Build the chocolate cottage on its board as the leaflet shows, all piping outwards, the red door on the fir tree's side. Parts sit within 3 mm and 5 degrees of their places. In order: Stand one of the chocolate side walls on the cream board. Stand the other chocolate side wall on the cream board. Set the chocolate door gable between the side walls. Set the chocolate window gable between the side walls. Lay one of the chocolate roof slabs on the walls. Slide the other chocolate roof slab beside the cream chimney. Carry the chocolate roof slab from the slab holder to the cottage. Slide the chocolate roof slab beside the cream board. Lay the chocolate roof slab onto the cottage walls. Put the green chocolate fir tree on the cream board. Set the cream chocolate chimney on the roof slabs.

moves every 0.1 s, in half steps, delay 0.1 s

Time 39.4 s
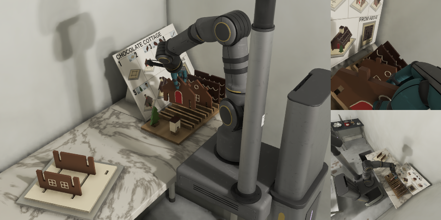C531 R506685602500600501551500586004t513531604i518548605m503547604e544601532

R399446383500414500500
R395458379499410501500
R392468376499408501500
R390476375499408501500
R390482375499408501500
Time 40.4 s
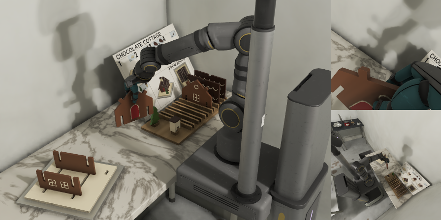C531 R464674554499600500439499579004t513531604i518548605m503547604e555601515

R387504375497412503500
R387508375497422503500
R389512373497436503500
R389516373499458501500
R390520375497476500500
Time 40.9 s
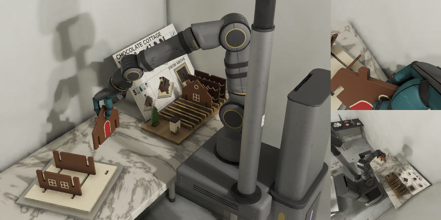C531 R443675530499600499407499537004t513531604i518548605m503547604e544601522

R399524386
R412528401
R438530429
R460530455
R481522479
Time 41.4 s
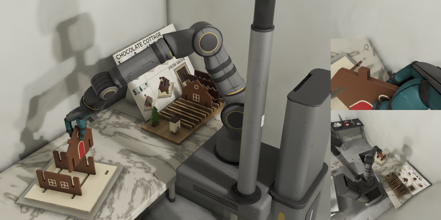C531 R425679510500600498405500530004t513531604i518548605m503547604e524607526

hold
hold
hold
hold
hold
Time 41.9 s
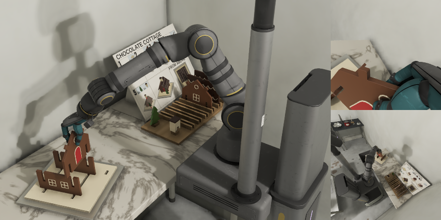C531 R423682508499600498405500531004t513531604i518548605m503547604e521608525

hold
hold
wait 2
R501502504499494499500
R501508504497490497500
R501518504
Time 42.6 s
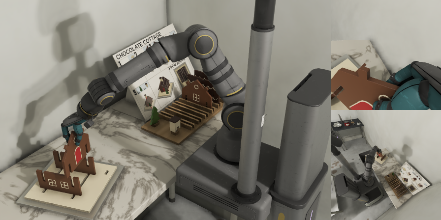C531 R423682508499600498405500530004t513531604i518548605m503547604e521608525

R501530501
R501544501
R501556501
R501556501
R501552501
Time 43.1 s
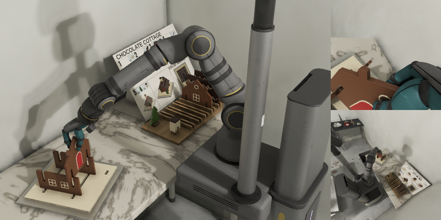C531 R424688508501600497404501526004t513531604i518548605m503547604e519610526

R501542501
R503532503
R500520503
hold
hold
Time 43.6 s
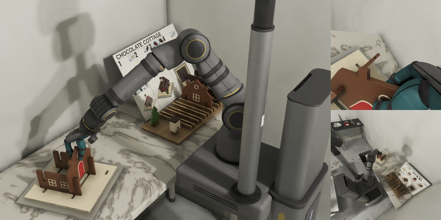C531 R424697508501600497404501526004t513531604i518548605m503547604e515612525

hold
R501498501
hold
R501504501
R501512501
R501524501
R501530501
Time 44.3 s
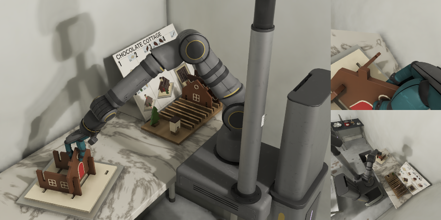C531 R424698508500600497404501526004t513531604i518548605m503547604e515612525

R501532501
R503528503
R501520501
R501512501
hold
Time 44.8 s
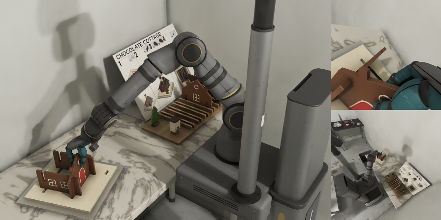C531 R424704508501600497404501526004t513531604i518548605m503547604e513613524

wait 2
Rt499501500i499500500m500500501
Rt499500500i500499500m500499500
Rt500499500i500501500m500501500
R500498503t500499500i501501500m500502500
R500486503t500498500i500503500m500503500
R500470503t500497500i500503500m500503500
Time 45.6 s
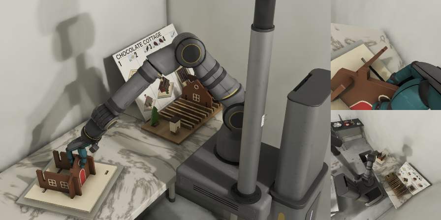C531 R424705508500600497404501526008t512529605i518549605m503549605e512614524

R501446501t500496500i500504500m500504500
R503428503i500504500m501504500
R506416508
R510416521t500499500
R528426552
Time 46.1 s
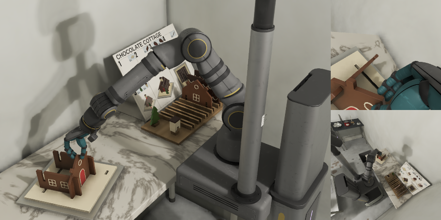C531 R424693509500600497404501526017t512525605i518554605m503554605e516611525

R547440584
R569456616
R583466636
R592476644500500500500
R595482644
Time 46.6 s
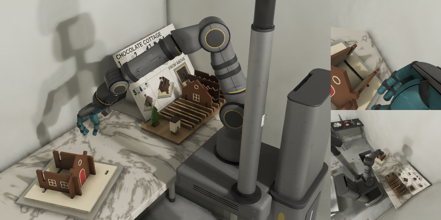C531 R435683526500600497403501526017t512525605i518555605m504554605e530604528

R596488640
R594490635
R599492634
R601494634
R606496635
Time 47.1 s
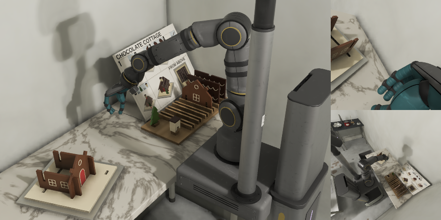C531 R452681550500600497404501527017t512525605i518555605m504554605e544601524

R610498637500496500500
R613500637500484500500
R614500635501468499500
R614502632503448500500
R617504632503430500500
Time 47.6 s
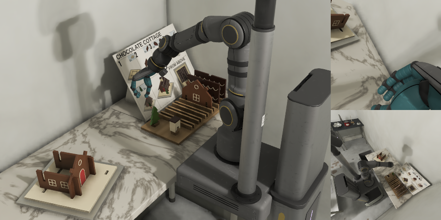C531 R475680579500600496402501518017t512525605i518555605m504554605e548600525

R621506631504420501500
R624508631504414501500e488536628
R627510628503414503500
R630512625501412501500
R629514619501414501500
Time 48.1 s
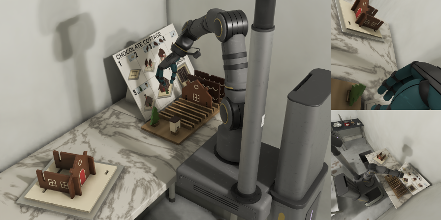C531 R499682604500600499406500465017t512525605i518555605m504554605e545605545

R629518614501418501500
R619522601501430501500
R605524587501446499500
R575526561501466499500
R547526537
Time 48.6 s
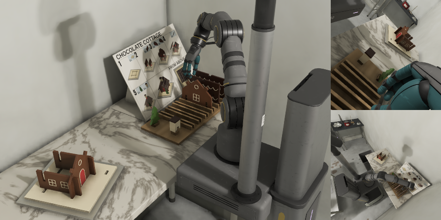C531 R523685624499600500434499425017t512525605i518555605m504554605e548621569

R522520518
hold
hold
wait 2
R500500500
hold
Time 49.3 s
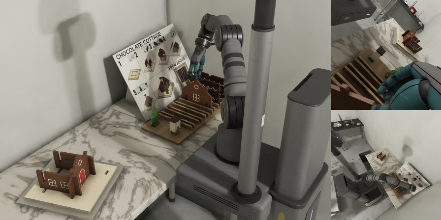C531 R528688628500600500438500422017t512525605i518555605m504554605e549627574

R499500499
hold
R499500499
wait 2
R499510499
R499522499
R497544500
R497560500
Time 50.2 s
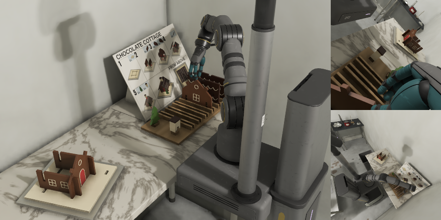C531 R527690628500600500438500422017t512525605i518555605m504554605e549627574

R497570500
R500566500
R500554500
R500540500
hold
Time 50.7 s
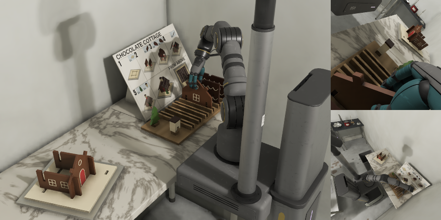C531 R527702628500600500438500422017t512525605i518555605m504554605e549630577

hold
R500502500
hold
hold
Rt501507500i499493500m500493500
hold
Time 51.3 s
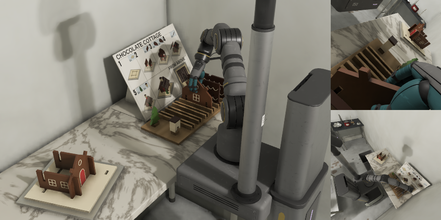C531 R527705628500600500438500422017t512525605i518554605m504554605e549631577

Rm500495500
Ri500498500
Rt500503499m500498500
Rt500505499i501498500
Rt500506498i501497499m500497499
Rt500507498i501496499
Rt500508498i500496498m500496498
Rt500508497i499496497m500496497
hold
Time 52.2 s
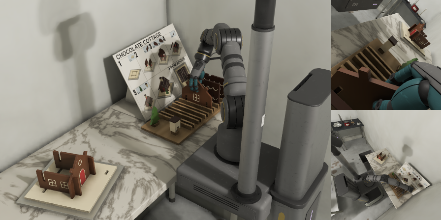C531 R527705628500600500438500422004t513531605i519548605m503548605e549631577

hold
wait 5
R499496499
hold
hold
hold
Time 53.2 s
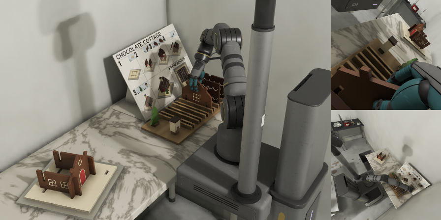C531 R527705628500600500438500422004t513532604i518548604m503548605e549631577

hold
R500486500
R500472500
R497448500
R489430495
R463418478500504500500
R430418457500508500500
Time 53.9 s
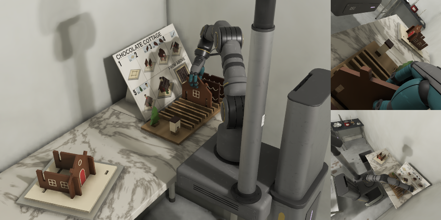C531 R527698627500600500438500422004t513532604i518548604m503548604e549629576

R397426434500516500500
R375438419499522499500
R365452409497530500500
R361460402497536500500
R361468399499540501500
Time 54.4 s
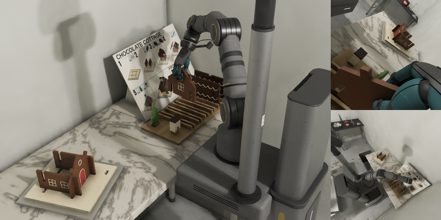C531 R508685616501600500430501429004t513532604i518548604m503548604e545617564

R362472395499540501500
R364476394499540501500
R364480391499540501500
R364482391499540501500
R365484389500540500500
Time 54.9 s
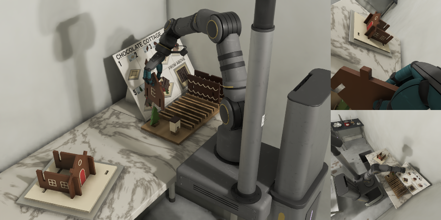C531 R484680598501600500415500447004t513532604i518548604m503548604e541607549

R366486388500540500500
R368488386500540500500
R371490384499540501500
R371490384499540501500
R373492381499540501500
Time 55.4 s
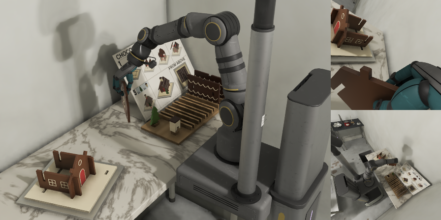C531 R455677574501600499403501475004t513532604i518548604m503548604e537604539

R372492379500540503500
R373494378500540503500
R375496376500540503500
R377498373500540503500
R380502373500540503500
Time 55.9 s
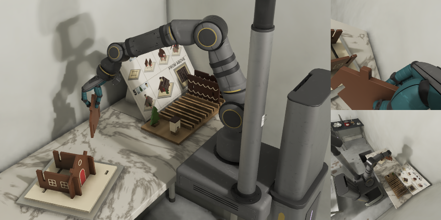C531 R430676551501600498400501502004t513532604i518548604m503548604e528606534

R382504372500538503500
R386508373501534501500
R396512380501526501500
R412516393503516503500
R438520423
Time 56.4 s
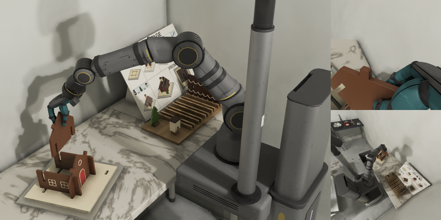C531 R407678526501600497403501526004t513532604i518548604m503548604e510615522

R461522451501504501500
R481518479
hold
hold
hold
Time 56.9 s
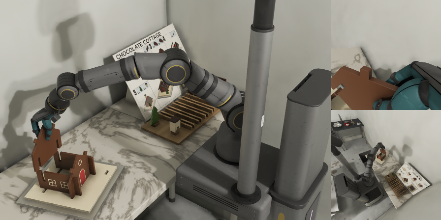C531 R399681515500600498404501529004t513532604i518548604m503548604e502624517

hold
hold
hold
R501498504
hold
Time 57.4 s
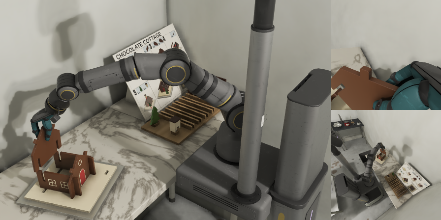C531 R398682515500600498404500529004t513532604i518548604m503548604e502624517

hold
R503500503501498499500
R503502503501496496500
R503506503501494493500
R501508504501492493500
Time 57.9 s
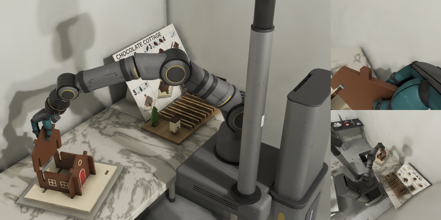C531 R399682516500600498404501529004t513532604i518548604m503548604e502624517

R501516504
R500526503501496496500
R501544501
R501556501
R501558501
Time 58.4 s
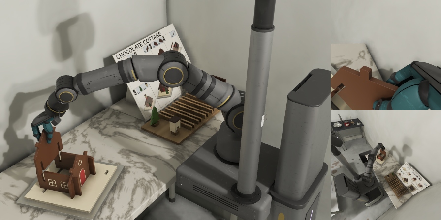C531 R399686516504600499403504525004t513532604i518548604m503548604e500626518

R501550501
R501542501
R501532501
R501520501
hold
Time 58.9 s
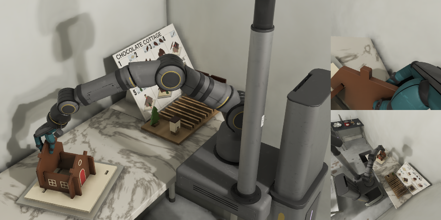C531 R399696516505600499403505525004t513532604i518548604m503548604e499628517

hold
hold
hold
R501508501
R501518501
R501530501
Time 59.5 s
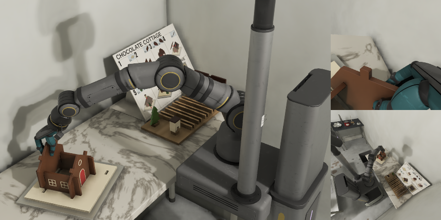C531 R399698516505600499403505525004t513532604i518548604m503548604e498629517

R501532501
R501530501
R501524501
R501516501
hold
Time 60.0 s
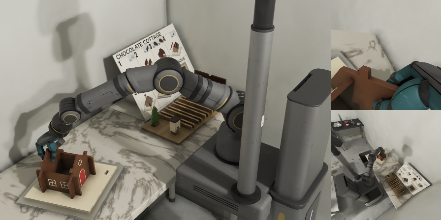C531 R399704515504600499403505525004t513532604i518548604m503548604e497630516

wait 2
R501500501t499500500i500499501m500500501
hold
Rt500499500i500500499m500500499
R501498501i500501499m500501499
R501488501t500499499i500502499m500502499
R501472501t500498500i500503500m500503500
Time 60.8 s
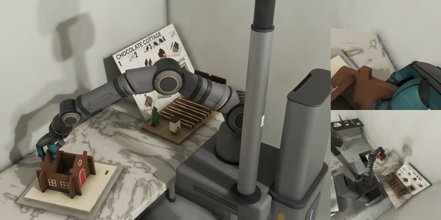C531 R399705516505600499403505525007t513530604i518550604m503549604e497631516

R500448503t500496500i500504500m500504500
R501428504t500495500
R506416506i500501501m500503501
R512410511i500501501
R536416532
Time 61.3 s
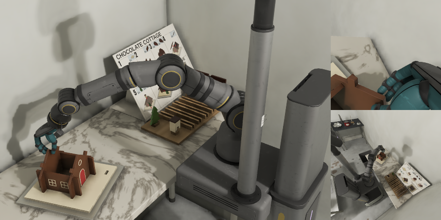C531 R399694516504600499403504525016t513525604i518554605m503554605e499628517

R565426560
R594442587
R612458605501500499500
R621470614
R625480618
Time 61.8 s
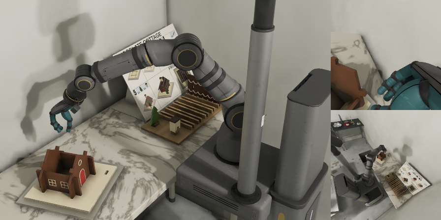C531 R413681529504600500403504525017t513524604i518554605m503554605e511615522

R627486619
R628492621
R627494619
R628498621500502500500
R627500619500508500500
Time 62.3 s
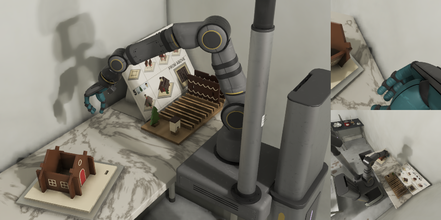C531 R438679552504600500403504525017t513524604i518554605m503554605e531604528

R627502619500518500500
R624502617500536500500
R624504617500554500500
R624506617500570500500
R625508618500580500500
